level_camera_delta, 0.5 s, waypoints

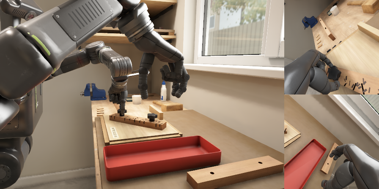R 45 77 441, 0 100 0, 94 0 35, 66, tips 15 6 124, 24 88 126, 6 87 125, -10 40 66, -21 39 60. L -91 222 823, 0 100 1, 24 1 -97, 25, tips 15 -18 124, 16 -73 125, 6 -44 64, -10 -41 57, -22 -41 52. Base. Camera 332, 0 18 98, 100 0 0

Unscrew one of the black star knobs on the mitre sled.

R500500500500500500501t500500500i500499500m500500500r500500499l500500499 L500500499500500500507t500505500i499494500m500500508r500500507l501501505 B500500500
